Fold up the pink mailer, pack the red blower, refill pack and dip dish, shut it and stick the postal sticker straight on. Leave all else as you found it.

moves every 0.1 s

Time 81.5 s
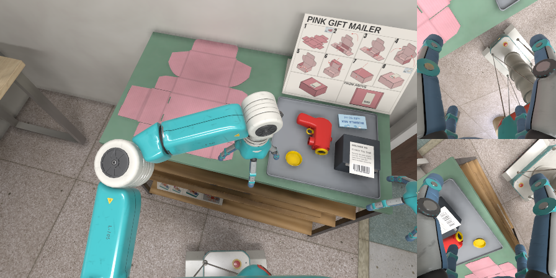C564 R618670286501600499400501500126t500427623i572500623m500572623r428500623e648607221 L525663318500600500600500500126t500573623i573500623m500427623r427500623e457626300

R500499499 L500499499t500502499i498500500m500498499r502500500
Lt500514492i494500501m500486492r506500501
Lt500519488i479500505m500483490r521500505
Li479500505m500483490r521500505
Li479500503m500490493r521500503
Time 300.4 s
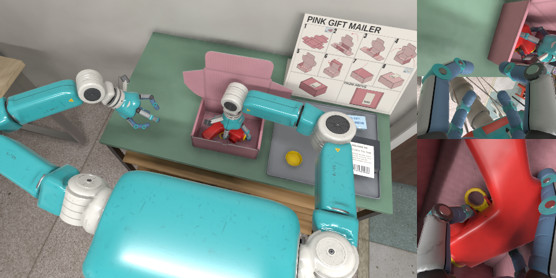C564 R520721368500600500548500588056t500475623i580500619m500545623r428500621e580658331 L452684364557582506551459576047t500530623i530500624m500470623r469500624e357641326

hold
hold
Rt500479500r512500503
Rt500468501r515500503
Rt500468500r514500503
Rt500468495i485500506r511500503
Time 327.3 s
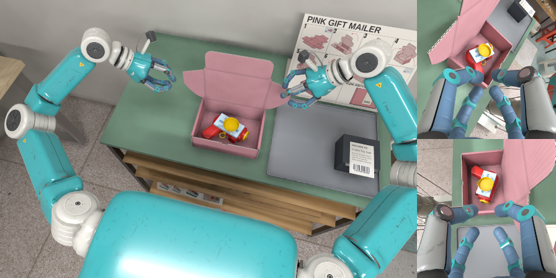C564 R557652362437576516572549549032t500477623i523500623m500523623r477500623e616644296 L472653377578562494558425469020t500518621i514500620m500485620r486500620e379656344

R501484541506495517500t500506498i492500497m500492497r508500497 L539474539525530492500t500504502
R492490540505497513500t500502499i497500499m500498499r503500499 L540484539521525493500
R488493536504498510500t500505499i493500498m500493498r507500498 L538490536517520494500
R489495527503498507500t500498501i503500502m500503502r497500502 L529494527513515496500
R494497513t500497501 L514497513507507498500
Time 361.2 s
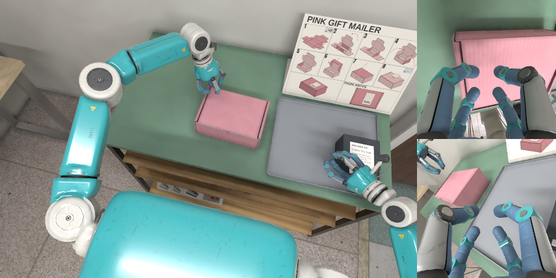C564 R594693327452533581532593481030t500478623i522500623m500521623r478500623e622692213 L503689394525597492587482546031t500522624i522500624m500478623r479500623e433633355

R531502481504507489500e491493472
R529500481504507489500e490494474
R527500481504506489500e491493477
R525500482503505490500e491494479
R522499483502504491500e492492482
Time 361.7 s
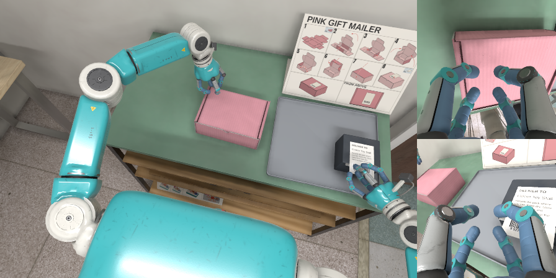C564 R612694316470536588550585483030t500478623i522500623m500521623r478500623e617688200 L503689394525597492587482546031t500522624i522500624m500478623r479500623e432633355

R519499484501504491500e493492484
R517499486501504492500e494493486
R514498488500503493500e495494489
R511498490500502494500e496494492
R508498492500502496500e497494493
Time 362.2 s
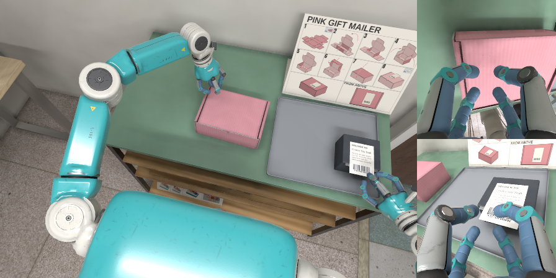C564 R620693309479538590560577481030t500478623i522500623m500521623r478500623e614684192 L503689394525597492587482546031t500522624i522500624m500478623r479500623e432633354

R505498494500501497500
R503498496
hold
hold
hold
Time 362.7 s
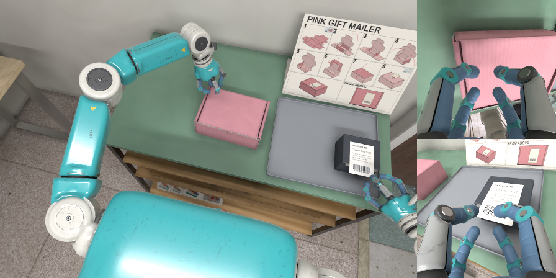C564 R621693308480539590562576480030t500478623i522500623m500521623r478500623e613684191 L503689394525597492587482546031t500522624i522500624m500478623r479500623e432633354

R498521508500501500500t500496500i504500500m500504500r496500500
R498540517
R501531524t500497500m500504500
R504512525
R504502516
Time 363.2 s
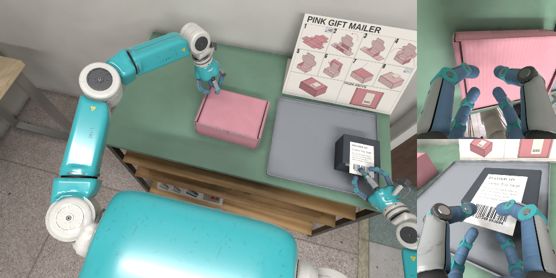C564 R622705318481539590562576480038t500474623i525500623m500525623r474500623e616689199 L503689394525597492587482546031t500522624i522500624m500478623r479500623e432633355

hold
hold
R499498499
hold
Rt500504500i496500500m500496500r505500500
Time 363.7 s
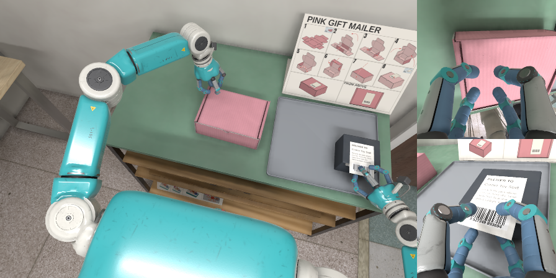C564 R622706319481539590562576480038t500474623i525500623m500526623r474500623e617689200 L503689394525597492587482546031t500522624i522500624m500478623r479500623e432633355

Rt500505500i495500500m500495500r506500500
Rt500505500i495500500m500495500
Rt500505500i495500500m500495500r506500500
Rt500505500i495500500m500495500r506500500
Rt500505500i495500500m500495500r506500500
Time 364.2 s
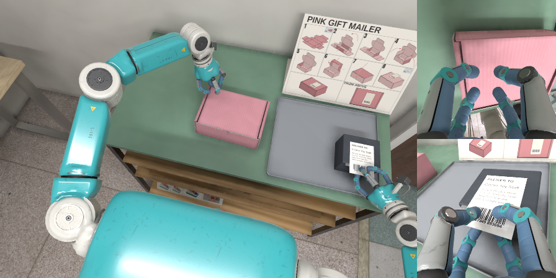C564 R622706319481539590562576480023t500482623i518500623m500519623r483500624e617689200 L503689394525597492587482546031t500522624i522500624m500478623r479500623e432633354

Rt500505500i495500500m500495500r506500500
Rt500505500i494500500m500495500r506500499
Rt500505500i494500500m500495500r506500499
Rt500505500i494500500m500494500r506500500
Rt500505500i494500500m500494500r505500500
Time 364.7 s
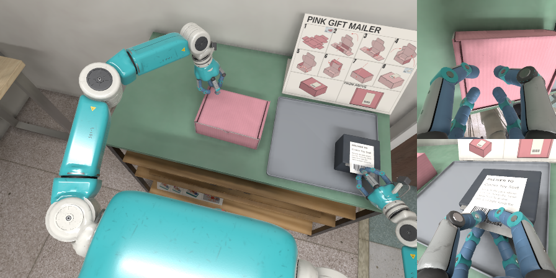C564 R622706319481539590562576480009t500490623i511500624m500512624r490500624e617689200 L503689394525597492587482546031t500522624i522500624m500478623r479500623e432633354

Rt500505500i494500500m500494500r505500500
Rt500505500i499500499m500494499r507500499
Rt500500499m500494500r504500499
Rt500503498i491500496m500495497r508500496
Rt500507495i486500493m500490493r512500492
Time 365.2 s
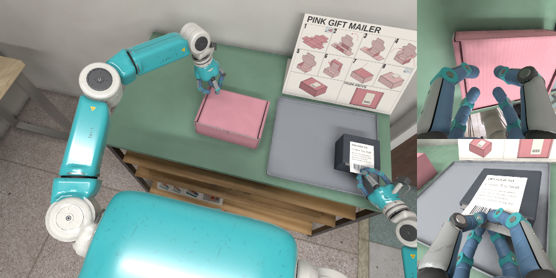C564 R622706319481539590562576480002t500492623i511500624m500507624r491500625e617689200 L503689394525597492587482546031t500522624i522500624m500478623r479500623e432633354

Rt500507496
Ri486500493m500490494r512500493
Rt500507497i486500493m500489494r513500493
Rt500508496i484500492m500488493r514500492
Ri484500491m500487492r515500491
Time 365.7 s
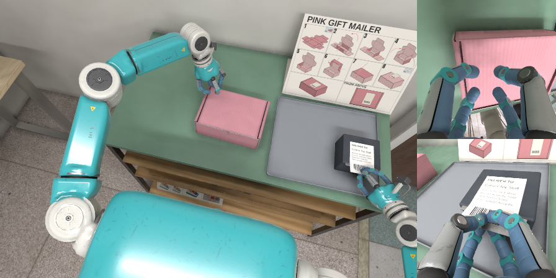C564 R622705319481539590562576480000t500494623i509500624m500506623r492500624e617689200 L503689394525597492587482546031t500522624i522500624m500478623r479500623e432633354

R500498499
R500489499
R499476499m500488493
R497462501t500506496i488500493m500490494r512500493
R492455506t500506497i490501494m500491495r511500494
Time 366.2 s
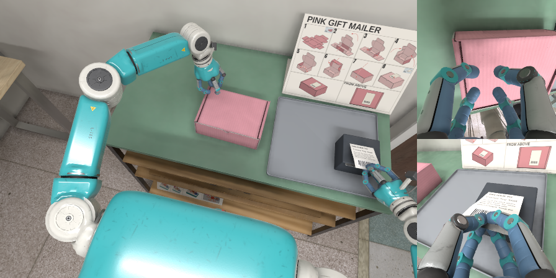C564 R622696319481539590562576480000t500494623i508500624m500506623r493500623e620684200 L503689394525597492587482546031t500522624i522500624m500478623r479500623e432633355

R478464521t500505497i490501495m500492496r510501495
R464478536499501501500i490501495m500492495
R459488541i490501495r510501494
R460492539i489501494m500490494r511501493
R460493538499501501500t500507496i488501493m499489494r512501493
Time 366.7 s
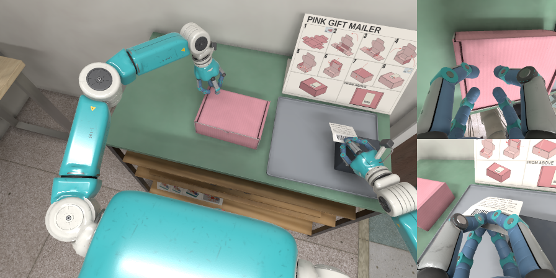C564 R602685339482540590561576478000t500494623i508500624m500506623r493500623e631674219 L503689394525597492587482546031t500522624i522500624m500478623r479500623e432633355

R458494538t500508495i487501492m499488493r513501492
R454494536i486501492r514501492
R448494535499500501500i487501492m499488493r514501492
R443494531498501501500i487501492m499488493r514501492
R440494527t500507496i488501493m499489494r512501493
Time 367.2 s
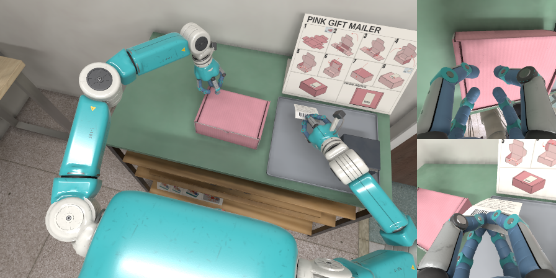C564 R575683358484542589560576475000t500494622i507500623m500506623r493500623e627689257 L503689394525597492587482546031t500522624i522500624m500478623r479500623e432633354

R438495521499501500500t500505497i491501495m499492495r510501495e470514567
R436496515498501500500i491501495m499492495r510501495e468506563
R435497510i491501495m499492495r510501494e462505557
R435498506499500501500i491501495m499491495r510501494
R435499503498501501500i491501495m499491495r510501494
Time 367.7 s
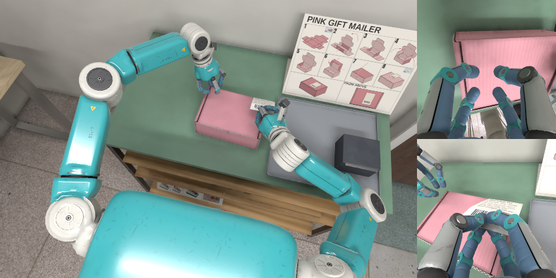C564 R540682365485544588559576472000t500493622i508500623m500507622r493500623e607694290 L503689394525597492587482546031t500522624i522500624m500478623r479500623e432633354

R434499502i491501495m499491495r510501495e458485548
R444499501499500500500i491501495m499491495r510501495e473467541
R472499499t500506497i490501495m499490495r511501494e489476521
Rt500507496i489501494m499489494r512501493
Rt500506497i491501495m499491495r511501494
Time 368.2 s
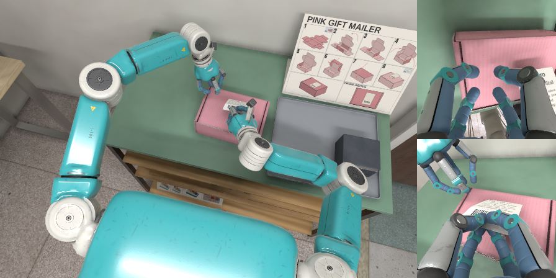C564 R522682365486545588558576470000t500494622i508500623m500506623r493500623e594685306 L503689394525597492587482546031t500522624i522500624m500478623r479500623e432633355

Ri491501495m499491495r510501494
R502503503i491502495m498491495r510501494
R507515512499500500500i491502495m498491495r511501494e510498495
R509524515497500501500i491502495m498491495r511502494e513495494
R505523506494500502500i491502495m498491495r511502494e508500495
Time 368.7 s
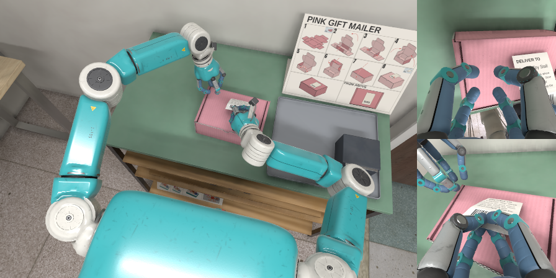C564 R524689370485547587558575469000t500494622i508500623m500506623r493500623e597684304 L503689394525597492587482546031t500522624i522500624m500478623r479500623e432633354

R500519495491500503500i491502495m498491495r511502494
R497518492488500504500i491502495m498491495r511502494
R497514494488500504500i491502495m498491495r511502494
R499507496493500502500i491502495m498491495r511502494
Ri491502495m498491495r511502494
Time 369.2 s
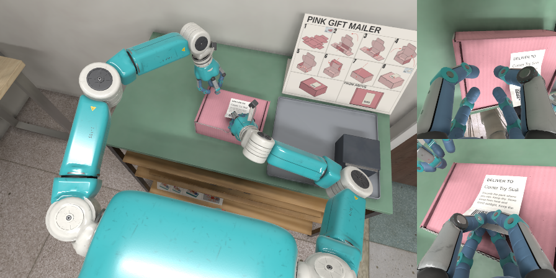C564 R523698367482561577554572455000t500494622i508500623m500506623r493500623e597687303 L503689394525597492587482546031t500522624i522500624m500478623r479500623e432633355

Ri491502495m498491495r511502494
R500498499500500500500i491502495m498491495r511502494
Ri491502495m498491495r511502494 L507501496
R499499500500502500500i491502495m498491495r511502494 L525505489
R498499500500503500500i491502495m498491495r511502494 L540509483
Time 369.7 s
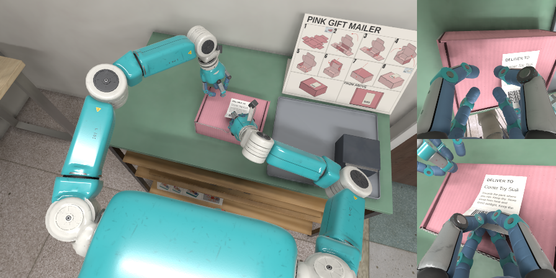C564 R523698367484561577553572454000t500494622i508500623m500506623r493500623e597687303 L511691391525597491587482546031t500522624i522500624m500478623r479500623e436634354

Ri491502495m498491495r511502494 L546510480
R499498499500501500500i491502495m498491495r511502494 L543510481501499500500
Ri491502495m498491495r511502494 L539510484
Rt499506497i491502495m498491495r511502494 L530508489
Rt499506497i491502496m498491495r511502494 L515503494
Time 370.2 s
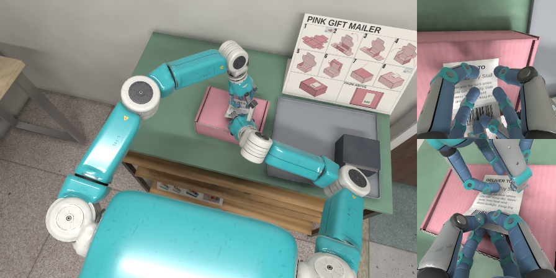C564 R523698367485561578552572453000t500494623i508500623m500506623r493500623e595687304 L531697384524597492587482546031t500522624i522500624m500478623r479500623e456639349

Rt499506497i491502496m498491495r511502494 L503499498
Rt499506497i491502495m498491495r511502494 L499498499
Rt499506497i491502495m498491495r511502494
Rt499506497i491502495m498491495r511502494 L500501499
Ri491502495m498491494r511502494 L500506499
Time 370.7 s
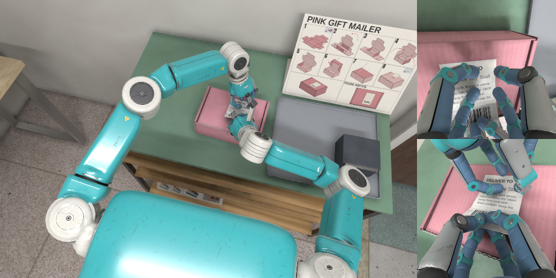C564 R523698367485561578552572453000t500494623i508500624m500507623r493500623e595687304 L531698383525597492587482546031t500522624i522500624m500478623r479500623e456640349

Ri491502495m498491494r511502494 L500509499
Rt499506497i491502496m498490495r511502495 L499508499
Rt499506497i492502496m497490495r511502494 L499506500
Ri491502495m497490494r511502494 L499506500
Rt499506496i491502495m497490494r511502494 L500506499
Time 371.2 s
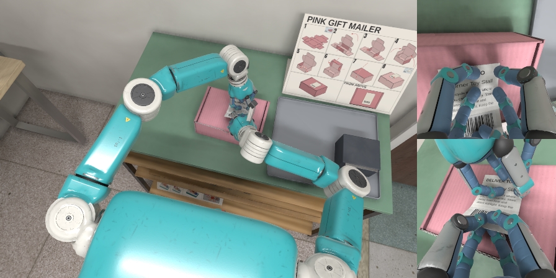C564 R523698367485561578552572453000t500494623i508500624m500507623r493500623e595687304 L531700384525597493587481547029t500522624i520500622m500480622r479500623e456641349

Rt499506496i491502495m497490494r510502494 L500506499i502500501
Rt499506497i491503496m497491495r510502495 Li503500501
Rt499506497i491503496m497490495r510502495 Li504500501m500498501
Rt499506497i491503496m497490495r510502495
Rt499506497i491503495m497490494r511503494 Lm500497502
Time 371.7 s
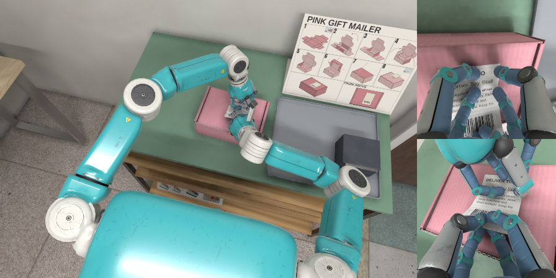C564 R523698367485561578552572453000t500494623i508500624m500507623r493500624e596687304 L531701384525597493587481546029t500522624i520500622m500480622r479500623e457642349

Rt499506497i491503495m497490494r510503494 Li505500502
Rt500503498i495502497m498494497r506502497
Rt500501500i499500500m500499500r501500500 L500506499i506500502m500496502
Rt500499500i501500500m500501500r499500500 L500507499i506500503
Rt500497500i502500500m500502500r497500500
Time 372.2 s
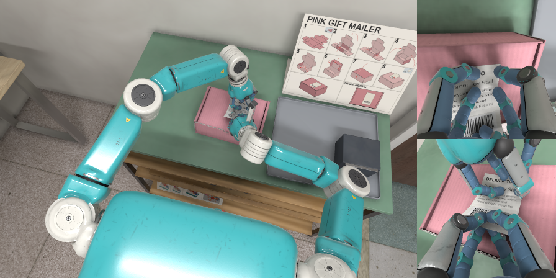C564 R523698367485561578552572453002t500492623i509500625m500508624r492500624e596687304 L531701384525597493587481546029t500522624i520500622m500480622r479500623e457642349

Rt500496499i504500499m500504499r496500499 Li507500503m500495503
Rt500493500i507500500m500506500r493500500 Li508500503
Rt500495500i507500499r492500500 Li508500504
Ri504500499r492500500 Lm500494503
Ri501500499m500502500r492500500 Li509500504
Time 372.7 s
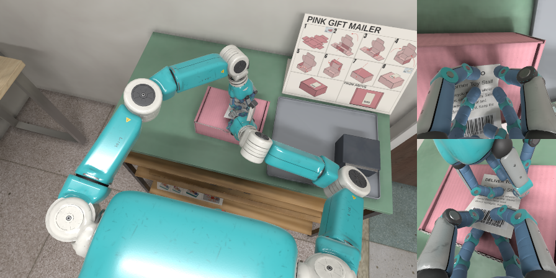C564 R523698367485561578552571453015t500486623i516500623m500514623r488500622e596687304 L531700384525597493587481547029t500522624i519500622m500480622r479500623e457642349

R499498498r492500501 Lm500494503
R499498496 L500508498i510500504
R499498495i499500500 Lm500493503
R498498494 Li511500504m500493504
R498498493r496500501 L500508499i512500505
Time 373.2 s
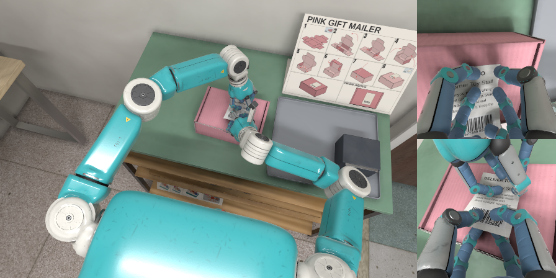C564 R524698367486561578552571453015t500486623i515500623m500514623r484500623e596687304 L531700384525597493587481547029t500522624i519500622m500480622r479500623e456641349

R497497492 Lm500492504
R497497491r497500501 Li513500505
R496497490
R495497489r498500500 Li514500504m500491503
R498497491r502500499 Lm500491503
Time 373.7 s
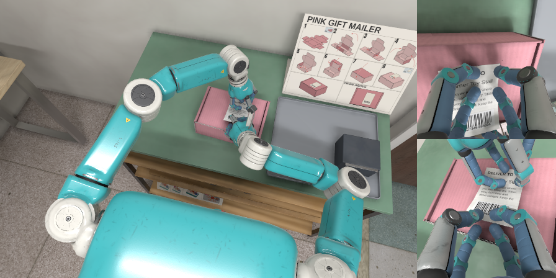C564 R522697362485561578552572454016t500486623i515500623m500514623r481500624e596688304 L531700384525597493586481547029t500522624i520500623m500479623r479500623e457641349

R499499495r503500499 Li514500504
R499499496r503500499
R499498496r502500500 Li515500504
Lm500490503
R500499500r501500500
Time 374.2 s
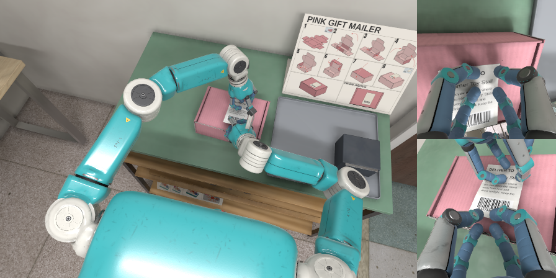C564 R522697360485561578552572454016t500486623i515500623m500514623r484500623e595688304 L531700384525597493587481546029t500522624i520500623m500479623r479500623e457641349

Li516500504
hold
hold
Li517500504m500489503
R500500501
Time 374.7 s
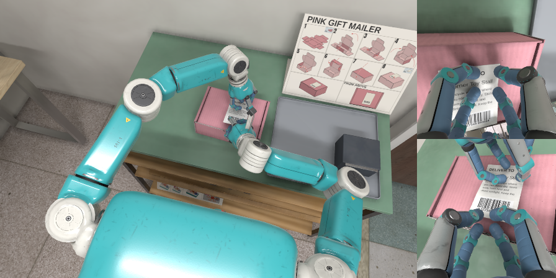C564 R522697360485561578552572454016t500486623i515500623m500514623r485500623e595688304 L531700384525597493587481546029t500522624i520500623m500479623r479500623e457641349

hold
Li518500504
hold
hold
R507491491 L499502499i518500504m500488503
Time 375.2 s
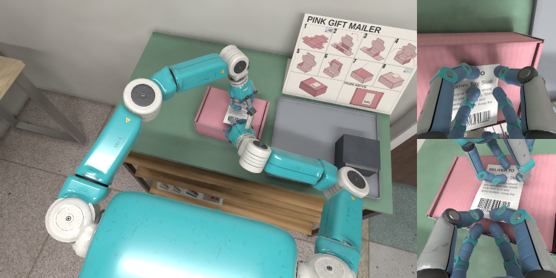C564 R522697360485561578552572453016t500486623i515500623m500514623r485500623e595688304 L531700384525597493587481546030t500522624i521500623m500479623r479500623e457642349

R515483482 L499495497i519500504
R526482481 L496492491m500490503
R534484482 L493491483i510500502m500500501e484483505
R538484483 L493495479i499500500m500508498
R539484483 L494500479i487500497m500510497
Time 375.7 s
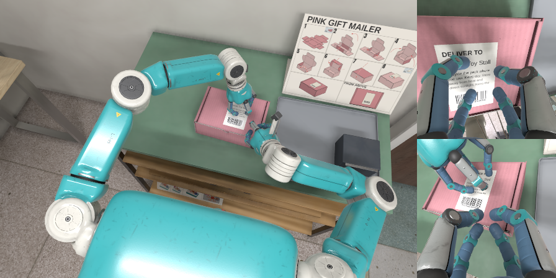C564 R539688350485561578552572453016t500486623i515500623m500514623r485500623e609683295 L529698376525597493587482546036t500522624i536500626m500473625r479500623e451635351

R539485484495499500500 L495506487i485500497
R536486485491497500500 L498507496
R522490490493498500500 L500508499
L500507500i497500499
L499508499i499500500
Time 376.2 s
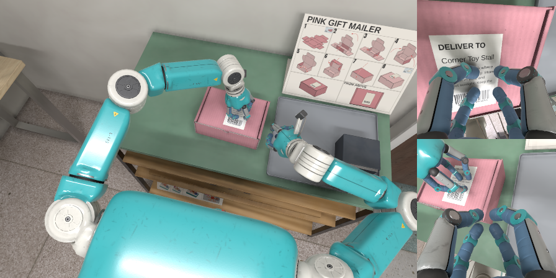C564 R551683345483568571553567448016t500486623i515500623m500514623r485500623e621676284 L528701375525597493586481547030t500522624i521500622m500479622r479500623e448636351

L500509499
hold
L500507498i502500502m500498502
L500501498i503500502
L500494497499501500500i504500503m500497503
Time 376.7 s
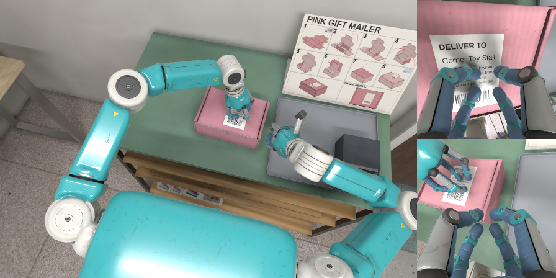C564 R551683346483568571553567448016t500486623i515500623m500514623r485500623e621676284 L528701375524597492587482546029t500522624i520500622m500480623r479500623e449636351

L497490490m500496502
L494489482i502500501m500498500
L493494479i500500499m500500499
R500499499 L494500480i499500499m500501499
L496505488
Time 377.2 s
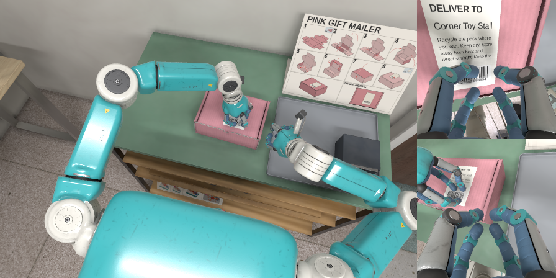C564 R551683346483568571553567448016t500486623i515500623m500514623r485500623e621676284 L525699366525597492587482546031t500522624i522500623m500478623r479500623e444631352

L498507496
L500508499
L500508499
L500507499
L500509499
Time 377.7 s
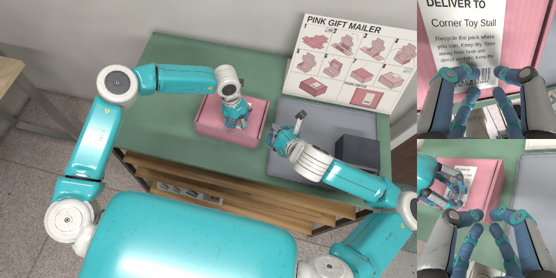C564 R551683345483568571553567448016t500486623i515500623m500514623r485500623e621676284 L525701366525597493587481546029t500522624i520500622m500479622r479500623e443632352

hold
Li503500502m500498502
L500508499i504500503
Li505500503
Lm500497503
Li506500503m500496503
R502498500t500495500i505500500m500505500r496500500 L500505499t500504499i511500503m500491503r495500500
R511493497499500500500t500487500i513500500m500513500r488500500 L498490500t500510499i519500503m500483503r489500500
R520488493498499500500t500484500i517500500m500517500r484500500 L492473502t500509500i521500503m500481503r490500500
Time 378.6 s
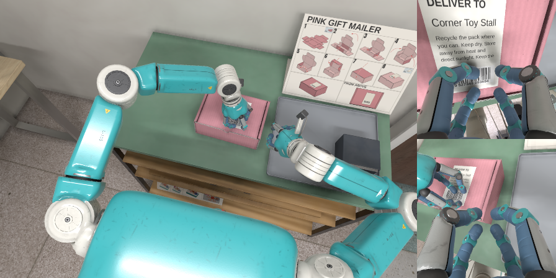C564 R553682345483569571553567448024t500481623i518500623m500518623r482500623e622675283 L525700366524597492587482546037t500526623i525500623m500475624r475500623e443631352

R524485491 L474465509i513500501m500489500
R522485491m500508500 L455469515i500500499m500499499
R513490495499500500500 L447474520i495500499m500503499
Rt500499500 L446475522m500504499e454488498
Re501497499 L446476521e456489495
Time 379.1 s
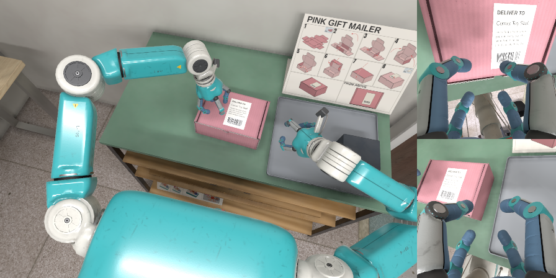C564 R562677342482570569553566447050t500469623i532500623m500532623r469500623e628670274 L502684375525597492587481546051t500531623i533500624m500467624r468500623e422623352

L446475520
L446475521
L450477519
L469485512
hold
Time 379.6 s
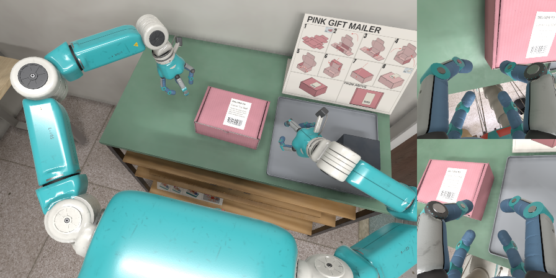C564 R561677342482570569553566447050t500469623i532500623m500532623r469500623e628669274 L476673384525596492587481546050t500531623i532500624m500468623r468500623e403620348

L500499499
hold
hold
hold
R500499498
